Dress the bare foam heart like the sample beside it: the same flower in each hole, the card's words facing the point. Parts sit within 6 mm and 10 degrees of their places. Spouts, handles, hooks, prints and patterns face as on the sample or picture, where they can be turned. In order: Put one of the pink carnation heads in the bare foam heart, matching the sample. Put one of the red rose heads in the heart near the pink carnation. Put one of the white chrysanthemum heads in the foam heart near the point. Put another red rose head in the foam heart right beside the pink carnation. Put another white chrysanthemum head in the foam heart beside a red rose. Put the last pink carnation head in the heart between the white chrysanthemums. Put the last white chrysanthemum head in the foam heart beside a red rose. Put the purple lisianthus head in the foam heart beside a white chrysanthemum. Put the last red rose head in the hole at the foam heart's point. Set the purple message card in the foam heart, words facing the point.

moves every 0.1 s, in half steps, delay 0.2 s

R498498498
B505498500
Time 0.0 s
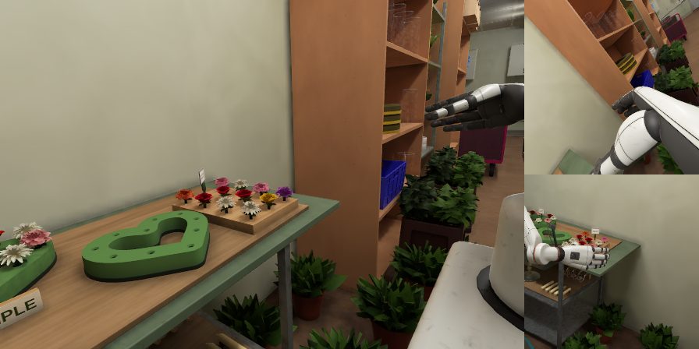C513 R619511453413527542543499590136t521485675i530648677m506649678r482650673l460647646e607429343

B515493500
B525488500
B527487500
B518491500
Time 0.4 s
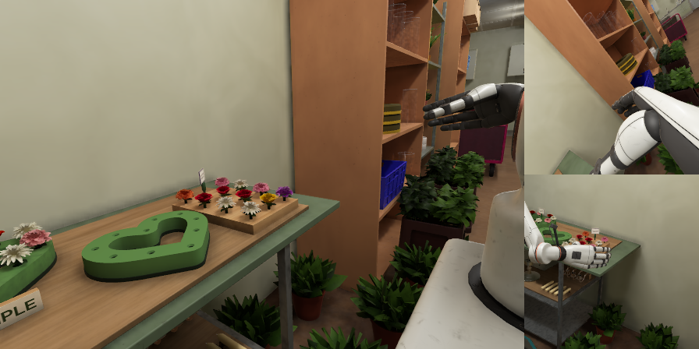C513 R617511459413527542544499590136t521484675i530648677m506649678r482650673l460647646e604429349

hold
R502496492
hold
hold
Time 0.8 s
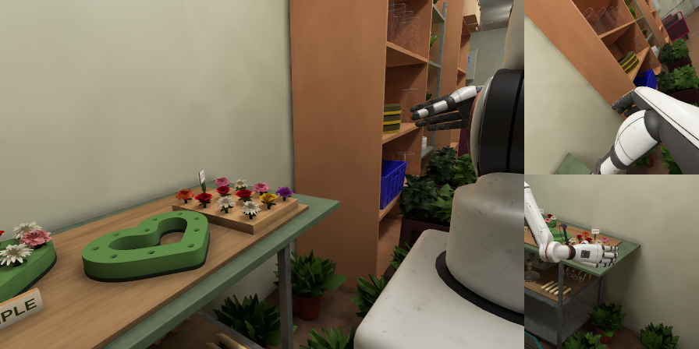C513 R614511464413527542543499590136t521484675i530648677m506649678r482650673l460647646e602429353

hold
hold
hold
hold
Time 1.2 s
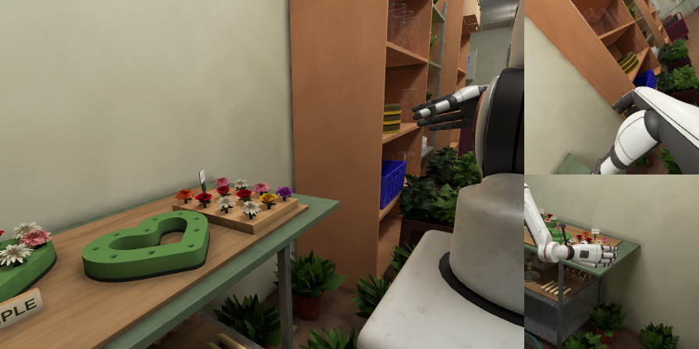C513 R615511464413527542543499590136t521484675i530648677m506649678r482650673l460647646e602429353

Ri499500500m500491500r500498500
Ri496500500m500463493r500472500l501489505
Ri493500499m501429466r501427480l505450508
Ri493500499m503428436r503414438l510415480
Rm503457444r503444427l509425439
Rm502486470r503482451l507464438
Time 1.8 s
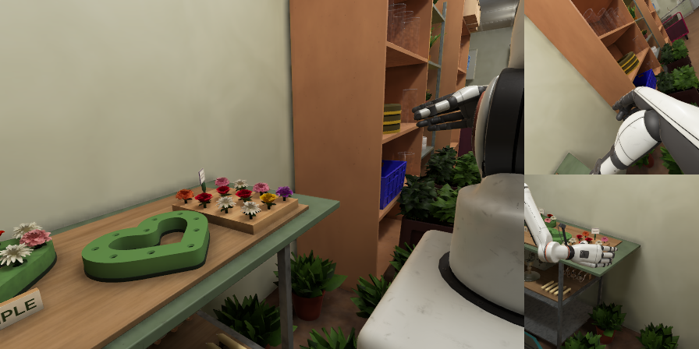C513 R615511464413527542543499590113t521485675i524648677m506589656r483593663l463611655e602429353

Rm500497490l501496461
Rm500499492r500500497l500501491
Rm500500494r500500497l501500497
Rr500500497l500500498
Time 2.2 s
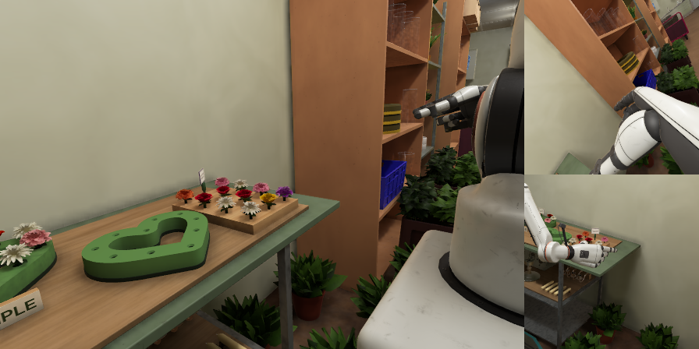C513 R615511464413527542543499590099t521484675i522648676m508562610r486556599l470555588e602429353

Rr500500497
R494498500498498498500t500504501i500489502r500501497l500501498
R482496500494492488500t500509501i500484502
R468492499491488478500t500512501i500483501
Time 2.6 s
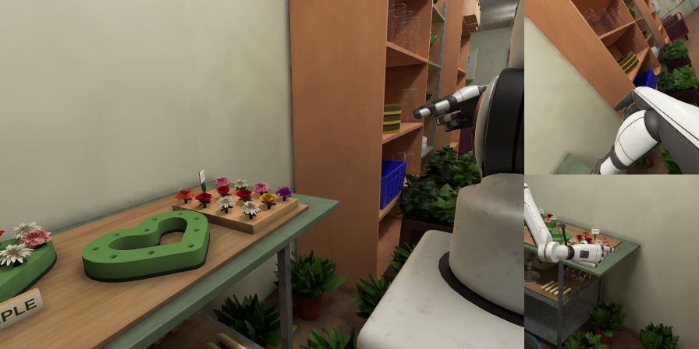C513 R614511464413527542543499590099t521484675i522648676m509562606r486556596l470555586e602429353

R460490499489486474500t500513500i500487500
R456490499487484470500t500512500i500488500
R456490499487482468500t500513500i500487500
R454490499489484468500t500513500i500487500
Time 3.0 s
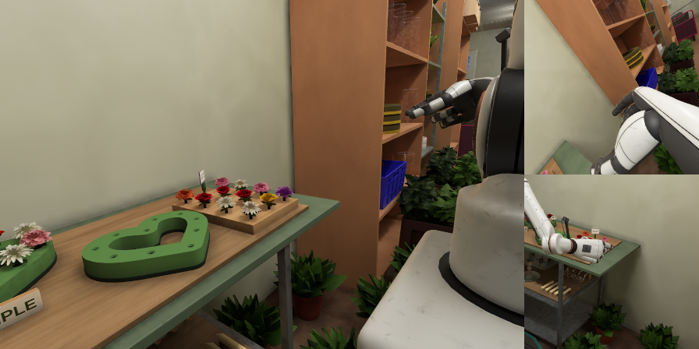C513 R608511463415543531535500594073t522500677i522627678m509562606r486557595l470556585e595426350

R454492499491486468500t500512500i500488500
R452490499491484466500t500511500i500488500
R452490497493484466500t500511500i500495500
R452492497495486466500t500510500i500495500
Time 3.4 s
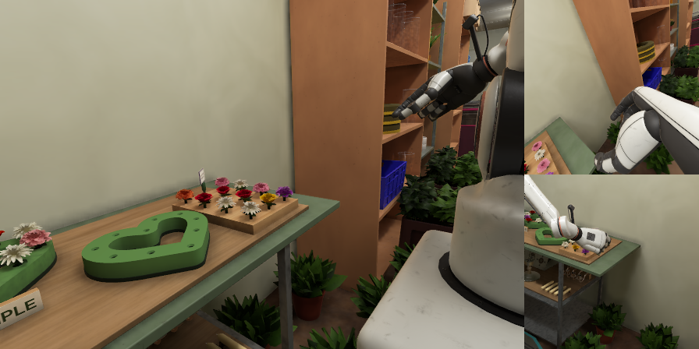C513 R598510463426565517523501597050t522515677i522610678m509562606r486557595l470556585e587423344

R448492497497486466500t500499500i500499500
R446492497499484466500t500505499i500490499m500500498r500500498l500500498
R448494495499484466500t500502500i500498500m501500500r500500499l500500499
R446494495501486466500t500505500m500500501
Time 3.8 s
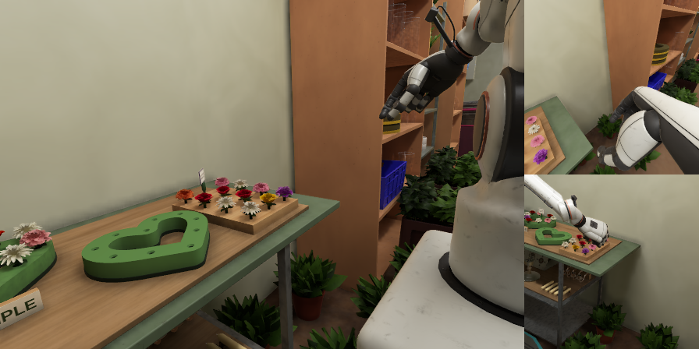C513 R589510462444583506513501599040t522523677i522605678m509562605r486557594l470556585e580421338

R444494495505486466500t500503500i500499500m500500501
R444496495505484468500t501511498i501490498m500500497r500501497l500500498
R444498493507482468500t500502500i500501500m499500500r500500501l500500501
R442498493509482468500i499505501m500500501r500500501
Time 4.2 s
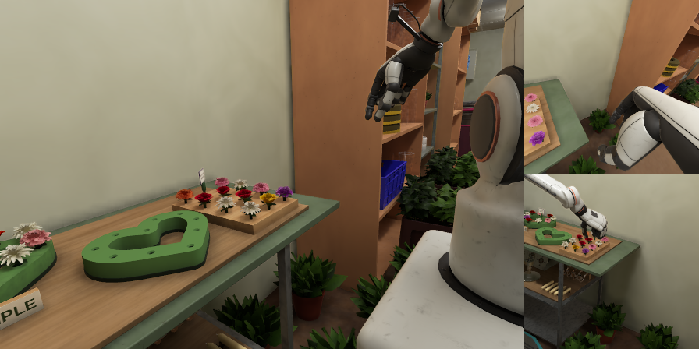C513 R578510461467594503501498600032t522528676i522601678m509562605r486557593l470556584e575420331

R442496491513482470500
R442498489513482472500
R442500489515480474500
R442500489517480474500
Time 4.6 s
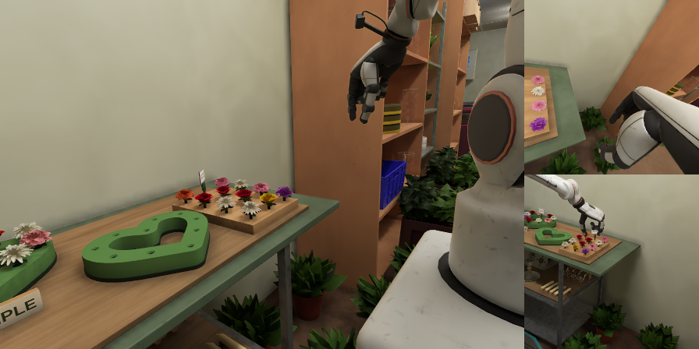C513 R567510459490599507486492599031t522530676i522604678m509562605r486557594l470556585e574420323

R442502489517478476500
R440500487519478478500
R442502487518478480500
R442502487520476480500
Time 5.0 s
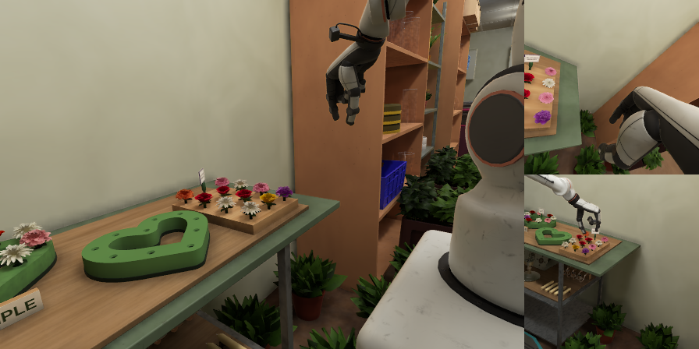C513 R555510458508598519469485594032t522530676i521604678m509562605r486557594l470556585e575420317

R442504487520474484500
R442504487520472486500
R440504487520472486500
R438504484518472488500
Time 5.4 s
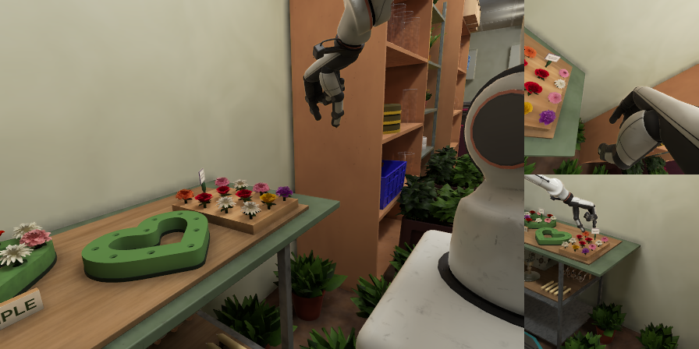C513 R543510456517592536449477583032t522530676i521604678m509562605r486557594l470556585e577421314

R438506484518472490500
R438508486518470492500
R438508488516470494500
R438508486514468496500
